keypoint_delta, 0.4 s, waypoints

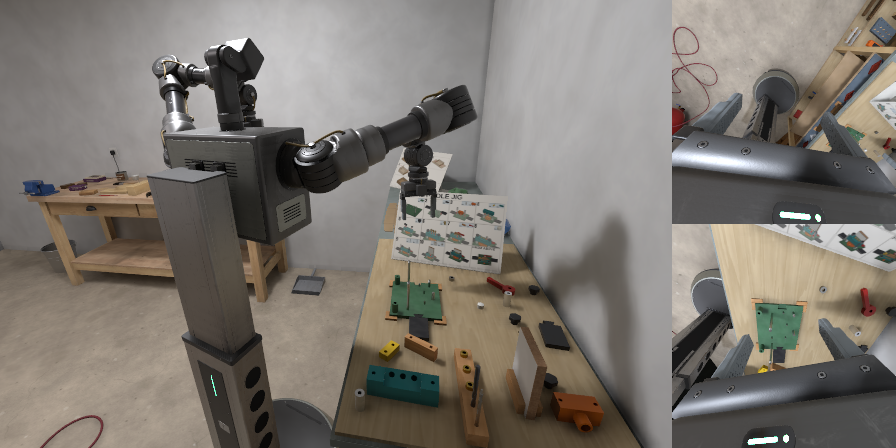R 269 422 1094, 2 99 -12, 100 -1 8, 92. L -340 204 1310, 0 100 0, 100 0 6, 110. Base. Camera 691, -2 37 93, 100 5 0

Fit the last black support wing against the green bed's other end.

R592556388501503533501499507 L501499499500501500500501500 B500500500
